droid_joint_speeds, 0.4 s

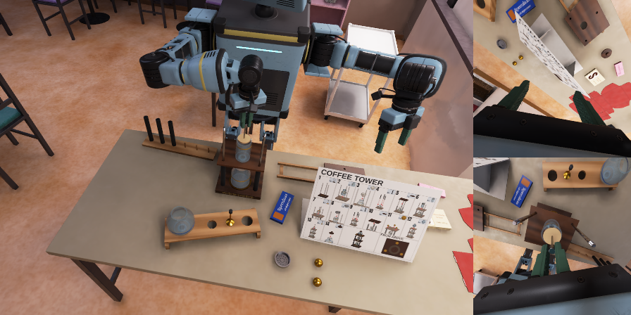R joints 104 15 -80 104 -83 100 -119, 368 -8 364, -1 0 -100, 49 -87 0, 12. L joints 111 69 -78 100 86 -104 -119, 452 444 430, 19 11 -98, -53 85 -1, 87. Torso joints 507. Base. Camera 1099 38 993, -67 -6 -74, -15 99 5

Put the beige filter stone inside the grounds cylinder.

[-0.04, 0.00, -0.03, 0.02, -0.04, -0.03, 0.00, 0.93, 0.00, 0.00, 0.00, 0.00, 0.00, 0.00, 0.00, 0.21, 0.000, 0.000, 0.000, 0.000]
